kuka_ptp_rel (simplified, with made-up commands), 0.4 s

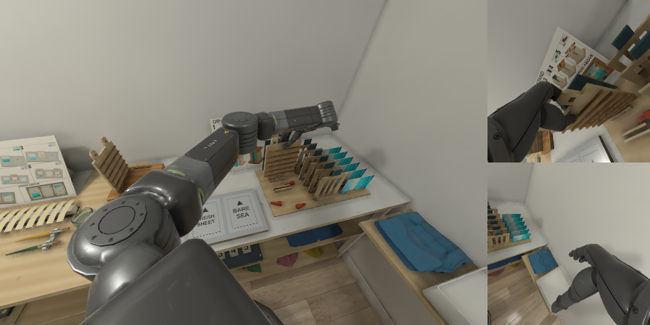R joints 125 39 -70 80 -95 108 -140, 462 -226 629, 0 0 -100, 100 0 0, 96, tips 15 -12 123, 21 106 124, 4 106 125, -13 107 122, -28 104 102. L joints 86 25 -87 50 45 -104 71, 598 361 242, -35 21 -92, -51 -86 0, 4, tips 15 -36 125, 23 -56 125, 7 -55 126, -9 -40 59, -21 -40 54. Torso joints 391. Base. Head 46 42. Camera 53 60 670, 52 53 -67, 72 -70 0

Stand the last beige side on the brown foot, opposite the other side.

R: PTP_REL {A1 -0.01, A2 -0.04, A3 -0.02, A4 -0.05, A5 -0.02, A6 -0.02, A7 -0.02}
L: PTP_REL {A1 5.05, A2 -0.64, A3 0.50, A4 -3.79, A5 0.24, A6 1.10, A7 -13.80}
L: GRIP(0.0)
L: SET_middle({middle_x -0.7, middle_y 1.2, middle_z -0.4})
L: SET_ring({ring_x -1.0, ring_y -1.0, ring_z -1.3})
L: SET_little({little_x -0.3, little_y -0.8, little_z -1.7})
